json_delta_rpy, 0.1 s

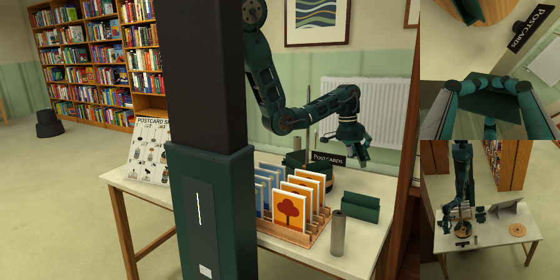R 467 -219 876, 59 -6 -81, 81 9 58, 17, tips 0 -14 149, 11 7 150, -20 12 153. Base. Camera -695 -528 1333, 70 63 -32, 64 -76 -8

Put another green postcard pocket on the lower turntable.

{"arm": {"position": {"x": 7.3, "y": 1.2, "z": 5.1}, "rotation": {"roll": 2.2, "pitch": -2.1, "yaw": -6.2}, "grip": 0.02}}
